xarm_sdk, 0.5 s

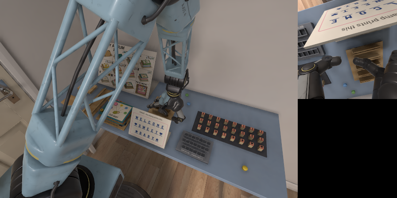R 544 -190 870, -2 4 -100, 40 92 3, 31, tips 0 -28 158, 30 125 157, 0 26 160, -30 124 157. Base. Camera 51 -281 1540, 63 26 -73, 34 -94 -4
arm.set_servo_cartesian([544.2, -189.8, 869.6, 178.2, -1.8, 156.7])
arm.set_gripper_position(172)
arm.move_thumb(0.0, -28.4, 158.1)
arm.move_index(30.3, 124.7, 157.0)
arm.move_middle(0.0, 25.7, 160.4)
arm.move_ring(-30.3, 124.1, 157.2)
base.move(0.0, 0.0, 0.0)

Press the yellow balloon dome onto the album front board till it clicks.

arm.set_servo_cartesian([505.4, -327.4, 864.0, 178.3, -1.3, 160.0])
arm.set_gripper_position(173)
arm.move_thumb(0.0, -28.2, 158.2)
arm.move_index(30.3, 124.7, 157.2)
arm.move_middle(0.0, 25.9, 160.3)
arm.move_ring(-30.3, 124.4, 156.9)
base.move(-0.2, 0.1, 0.0)
